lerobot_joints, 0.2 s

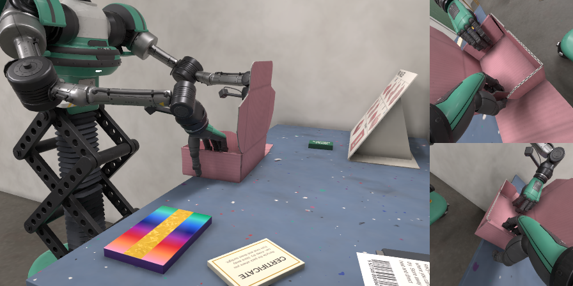R joints 54 35 -49 67 92 -73 -73, 551 -165 810, 2 6 -100, 6 100 6, 52, tips 15 20 124, 21 86 125, 4 88 125, -13 85 121, -27 93 108. L joints 60 14 -49 55 67 -73 -66, 596 71 798, 11 17 -98, -4 99 17, 13, tips 14 -42 122, 22 -58 124, 5 -83 122, -13 -89 121, -28 -74 109. Torso joints 258. Base. Camera 890 -914 1089, -37 89 -25, 92 38 1
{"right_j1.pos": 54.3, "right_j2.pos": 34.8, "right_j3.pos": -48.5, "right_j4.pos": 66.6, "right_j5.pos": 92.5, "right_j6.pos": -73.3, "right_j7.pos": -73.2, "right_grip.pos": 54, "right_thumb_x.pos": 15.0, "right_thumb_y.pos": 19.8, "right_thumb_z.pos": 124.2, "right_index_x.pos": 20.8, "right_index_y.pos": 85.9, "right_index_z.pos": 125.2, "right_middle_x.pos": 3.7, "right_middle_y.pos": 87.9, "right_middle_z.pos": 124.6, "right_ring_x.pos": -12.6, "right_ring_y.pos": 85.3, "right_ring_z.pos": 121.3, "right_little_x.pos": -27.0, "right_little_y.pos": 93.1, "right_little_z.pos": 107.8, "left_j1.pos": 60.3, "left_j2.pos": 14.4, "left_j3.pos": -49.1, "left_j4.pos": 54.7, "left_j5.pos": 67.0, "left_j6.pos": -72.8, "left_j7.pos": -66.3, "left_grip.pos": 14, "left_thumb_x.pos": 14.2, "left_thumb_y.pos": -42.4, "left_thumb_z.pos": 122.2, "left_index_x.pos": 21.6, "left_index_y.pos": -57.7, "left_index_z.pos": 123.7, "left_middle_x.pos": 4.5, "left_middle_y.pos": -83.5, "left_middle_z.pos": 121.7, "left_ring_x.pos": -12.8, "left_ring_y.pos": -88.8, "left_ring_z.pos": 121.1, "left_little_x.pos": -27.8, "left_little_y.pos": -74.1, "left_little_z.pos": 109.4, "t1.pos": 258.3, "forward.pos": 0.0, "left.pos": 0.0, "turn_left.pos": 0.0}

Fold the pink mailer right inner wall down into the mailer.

{"right_j1.pos": 55.7, "right_j2.pos": 33.7, "right_j3.pos": -50.1, "right_j4.pos": 65.7, "right_j5.pos": 90.2, "right_j6.pos": -73.8, "right_j7.pos": -71.5, "right_grip.pos": 56, "right_thumb_x.pos": 15.1, "right_thumb_y.pos": 17.3, "right_thumb_z.pos": 124.1, "right_index_x.pos": 20.8, "right_index_y.pos": 85.5, "right_index_z.pos": 124.7, "right_middle_x.pos": 3.7, "right_middle_y.pos": 84.9, "right_middle_z.pos": 124.6, "right_ring_x.pos": -12.6, "right_ring_y.pos": 82.5, "right_ring_z.pos": 121.4, "right_little_x.pos": -27.6, "right_little_y.pos": 90.6, "right_little_z.pos": 108.8, "left_j1.pos": 60.6, "left_j2.pos": 13.3, "left_j3.pos": -50.0, "left_j4.pos": 51.4, "left_j5.pos": 66.2, "left_j6.pos": -72.5, "left_j7.pos": -67.3, "left_grip.pos": 0, "left_thumb_x.pos": 15.2, "left_thumb_y.pos": -52.0, "left_thumb_z.pos": 118.5, "left_index_x.pos": 21.4, "left_index_y.pos": -53.4, "left_index_z.pos": 122.5, "left_middle_x.pos": 3.8, "left_middle_y.pos": -88.6, "left_middle_z.pos": 125.7, "left_ring_x.pos": -12.8, "left_ring_y.pos": -88.9, "left_ring_z.pos": 121.1, "left_little_x.pos": -28.0, "left_little_y.pos": -74.1, "left_little_z.pos": 109.4, "t1.pos": 257.6, "forward.pos": 0.0, "left.pos": 0.0, "turn_left.pos": 0.0}
